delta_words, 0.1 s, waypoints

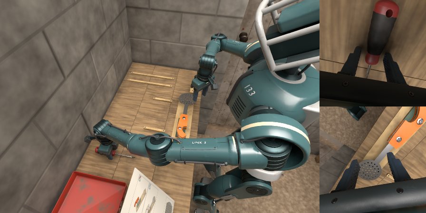R 212 698 692, 0 100 -1, -80 0 -59, 55. L -228 862 456, 1 100 0, 18 0 98, 44. Base. Camera 878, 1 75 66, 100 -1 0

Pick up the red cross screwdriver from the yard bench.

R down 1 L right 0 tipaway 0 close 34 B500500500
